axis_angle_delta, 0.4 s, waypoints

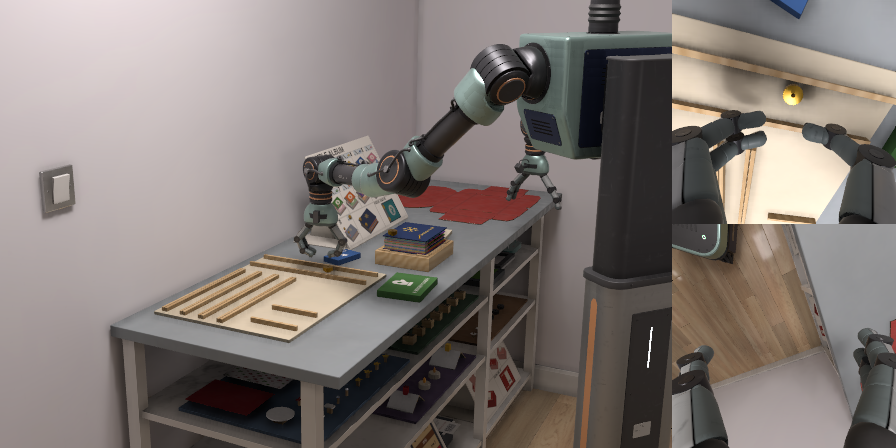R 639 -269 118, 0 -4 -100, 95 32 -1, 126, tips 0 -86 139, 12 85 140, -12 85 140. L 562 445 58, 0 0 -100, -65 -76 0, 35, tips 0 27 130, 12 -26 131, -12 -25 131. Base. Camera -1465 1240 741, 89 -37 -26, -38 -92 0

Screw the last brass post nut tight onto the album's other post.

right position: 0.0 0.2 0.1; rotation: 0.96 -0.21 0.15 0.1; thumb: 0.0 0.0 0.0; index: 0.0 0.0 0.0; middle: 0.0 0.0 0.0
left position: -0.1 0.2 -0.1; rotation: 0.95 0.09 0.30 0.1; gripper: 3.5; thumb: 0.0 0.0 0.0; index: 0.0 0.0 0.0; middle: 0.0 0.0 0.0
base: -0.2 -0.9 -2.1
